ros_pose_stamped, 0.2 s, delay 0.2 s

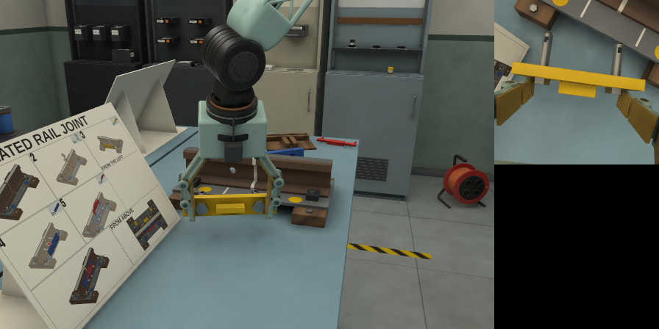R 880 209 61, 10 -26 -96, -94 -34 0, 146. Camera 631 1007 470, 24 -91 -34, -97 -26 0
pose: {position: {x: 0.8803, y: 0.2094, z: 0.0607}, orientation: {x: 0.811, y: -0.568, z: 0.118, w: 0.081}}
gripper: {position: 0.1461}

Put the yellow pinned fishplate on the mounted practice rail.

pose: {position: {x: 0.8810, y: 0.1389, z: 0.0803}, orientation: {x: 0.712, y: -0.686, z: 0.111, w: 0.105}}
gripper: {position: 0.1317}
